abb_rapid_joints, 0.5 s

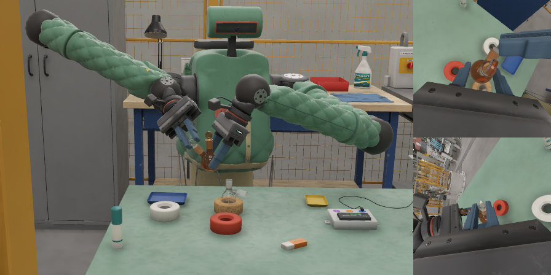R joints -38 127 38 125 41 -35 -43, 796 -245 214, 84 26 -47, -17 -71 -68, 17. L joints 83 14 -67 87 -89 81 -8, 806 -197 163, 1 -52 -86, -98 -16 9, 50. Torso joints 526. Camera 2147 -403 549, -96 14 -23, 14 99 1
T_ROB_R: MoveAbsJ [-37.7,127.4,38.0,124.7,40.6,-34.9,-42.9], vmax, fine, tool0;
T_ROB_R: g_MoveTo 17.5;
T_ROB_L: MoveAbsJ [82.9,14.1,-66.7,87.3,-89.0,81.2,-8.1], vmax, fine, tool0;
T_ROB_L: g_MoveTo 49.8;
Set_torso [526.4];

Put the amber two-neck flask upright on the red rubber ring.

T_ROB_R: MoveAbsJ [-37.8,127.4,38.0,124.8,40.4,-34.9,-42.7], vmax, fine, tool0;
T_ROB_R: g_MoveTo 35.4;
T_ROB_L: MoveAbsJ [82.9,14.2,-66.5,87.4,-89.0,81.0,-7.9], vmax, fine, tool0;
T_ROB_L: g_MoveTo 39.9;
